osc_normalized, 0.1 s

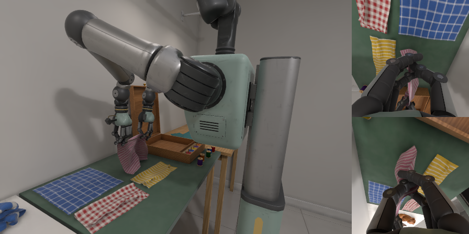R 502 -141 156, 0 14 -99, -90 -43 -6, 0, tips 0 6 140, 23 -16 138, 0 17 152, -23 -13 140. L 496 38 170, -1 0 -100, 100 2 -1, 0, tips 0 7 139, 23 16 138, 0 -5 148, -23 15 138. Base. Camera -90 622 437, 45 -88 -16, -88 -47 5

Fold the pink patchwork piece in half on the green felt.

[0.042, 0.001, -0.031, -0.012, 0.006, -0.048, 1.00, 0.000, 0.000, 0.000, 0.000, 0.000, 0.000, 0.000, 0.000, 0.000, 0.000, 0.000, 0.000, 0.046, 0.005, -0.027, 0.000, 0.000, 0.000, 1.00, 0.000, 0.000, 0.000, 0.000, 0.000, 0.000, 0.000, 0.000, 0.000, 0.000, 0.000, 0.000, 0.000, 0.000, 0.000]
